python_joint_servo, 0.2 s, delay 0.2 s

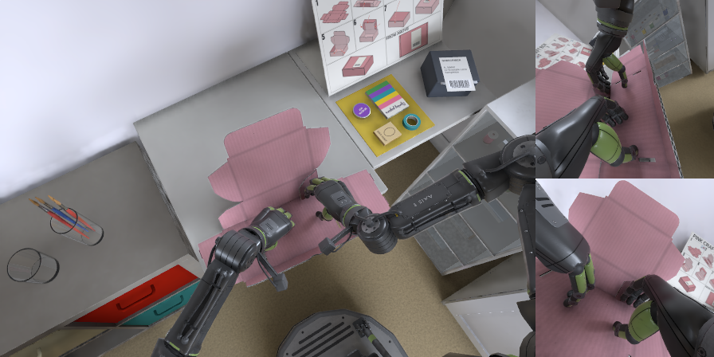R joints 88 40 -118 120 15 -68 116, 491 -114 25, 27 14 -95, 96 -8 26, 40, tips 14 19 124, 21 73 125, 4 74 125, -13 75 122, -28 77 109. L joints 56 29 -65 98 68 -63 -15, 466 13 17, 5 1 -100, -29 96 0, 49, tips 15 -15 124, 21 -79 125, 4 -79 125, -12 -80 121, -28 -82 109. Torso joints 387. Base. Camera 286 116 903, 34 -17 -92, -49 -87 -2
right.servo_j([1.535, 0.698, -2.060, 2.101, 0.262, -1.184, 2.019])
right.gripper.move(0.040)
right.move_thumb(0.014, 0.019, 0.124)
right.move_index(0.021, 0.073, 0.125)
right.move_middle(0.004, 0.074, 0.125)
right.move_ring(-0.013, 0.075, 0.122)
right.move_little(-0.028, 0.077, 0.109)
left.servo_j([0.980, 0.514, -1.142, 1.717, 1.190, -1.096, -0.261])
left.gripper.move(0.049)
left.move_thumb(0.015, -0.015, 0.124)
left.move_index(0.021, -0.079, 0.125)
left.move_middle(0.004, -0.079, 0.125)
left.move_ring(-0.012, -0.080, 0.121)
left.move_little(-0.028, -0.082, 0.109)
torso.move(0.387)
base.move(0.000, 0.000, 0.000)

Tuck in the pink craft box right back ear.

right.servo_j([1.556, 0.731, -2.061, 2.109, 0.318, -1.134, 1.985])
right.move_thumb(0.016, 0.020, 0.125)
right.move_index(0.021, 0.075, 0.125)
right.move_little(-0.027, 0.076, 0.109)
left.servo_j([0.967, 0.514, -1.152, 1.705, 1.183, -1.090, -0.272])
left.gripper.move(0.035)
left.move_thumb(0.015, -0.019, 0.123)
left.move_index(0.021, -0.074, 0.125)
left.move_middle(0.003, -0.079, 0.125)
